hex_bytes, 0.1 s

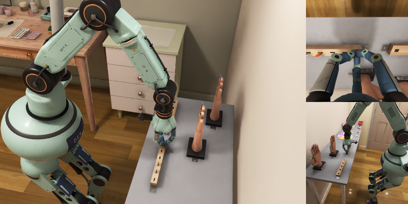R 48 892 814, 0 100 0, 67 0 74, 0, tips 0 -7 146, 6 4 146, -8 4 147. Base. Camera 938, 1 64 77, 100 -1 0

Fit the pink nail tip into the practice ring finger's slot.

8008007A6800800800FFF800800800800800800800800800800800800
